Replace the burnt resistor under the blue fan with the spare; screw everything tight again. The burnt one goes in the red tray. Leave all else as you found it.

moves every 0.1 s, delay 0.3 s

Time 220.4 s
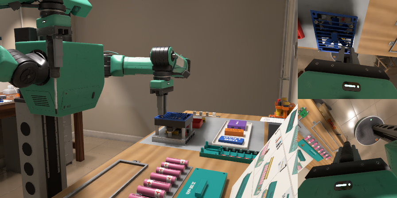C509 R436506428500600500429500570029e359477383 L512552490500600500446500416018e540511580

L508500533500548500500e499502534
L507500530500543500500e498500531
L505499523500534500500
L503498517500525500500
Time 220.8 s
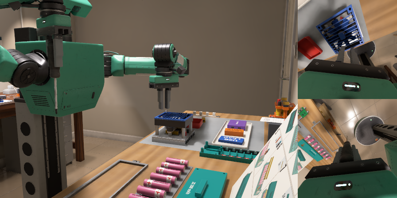C509 R436506428500600500429500570029e359477383 L515550502500600499408500460018e540512590

L501499509501514500500
L500500504
L500500501
hold
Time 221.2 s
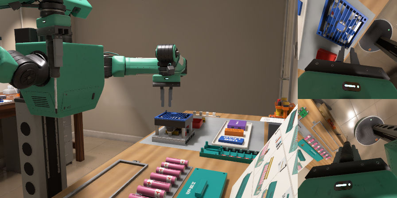C509 R436506428500600500429500570029e359477383 L518550512499600499401500514018e539512602

hold
hold
hold
L499505501
L498511501
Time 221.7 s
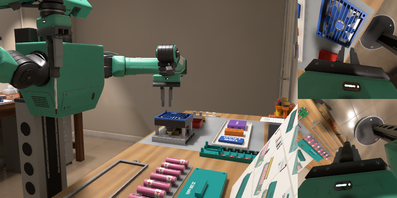C509 R436506428500600500429500570029e359477383 L518550513499600500401499516018e539512602

L498511502
L499507502
L500503501
hold
